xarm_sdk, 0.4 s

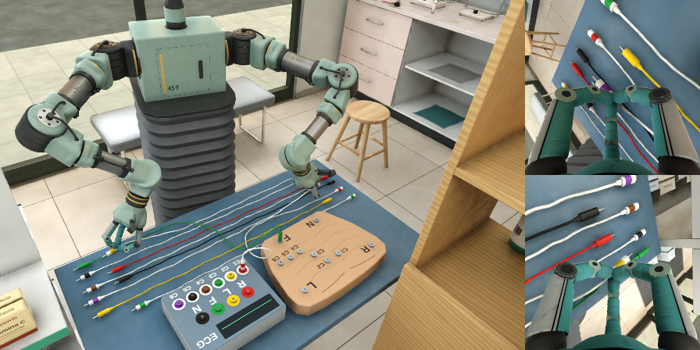R 441 -305 43, 22 -50 -84, -64 -72 27, 2, tips 0 -8 133, 6 4 129, -8 7 133. L 383 360 43, -22 50 -84, 96 -3 -27, 1, tips 0 9 133, 7 -4 129, -7 -7 133. Base. Camera 1313 -240 929, -73 32 -61, 37 93 4
right.set_servo_cartesian([441.1, -305.2, 42.8, 162.3, -28.3, -32.8])
right.set_gripper_position(9)
right.move_thumb(0.0, -7.8, 132.6)
right.move_index(6.4, 4.2, 129.2)
right.move_middle(-8.4, 6.9, 132.5)
left.set_servo_cartesian([383.3, 359.7, 42.9, -162.0, -28.0, 79.3])
left.set_gripper_position(8)
left.move_thumb(0.0, 8.7, 132.6)
left.move_index(6.5, -3.6, 129.3)
left.move_middle(-7.3, -6.7, 133.2)
base.move(0.0, 0.0, 0.0)

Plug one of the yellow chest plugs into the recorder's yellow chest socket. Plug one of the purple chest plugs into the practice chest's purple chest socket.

right.set_servo_cartesian([459.4, -282.7, 74.3, 165.7, -26.4, -37.2])
right.set_gripper_position(0)
right.move_thumb(0.0, -2.1, 128.6)
right.move_index(3.8, 2.2, 127.3)
right.move_middle(-2.5, 1.2, 127.3)
left.set_servo_cartesian([407.3, 338.4, 77.8, -166.2, -26.5, 85.4])
left.set_gripper_position(0)
left.move_thumb(0.0, 2.8, 128.5)
left.move_index(4.1, -2.2, 127.7)
left.move_middle(-0.1, -0.2, 127.3)
base.move(0.0, -0.1, 0.0)
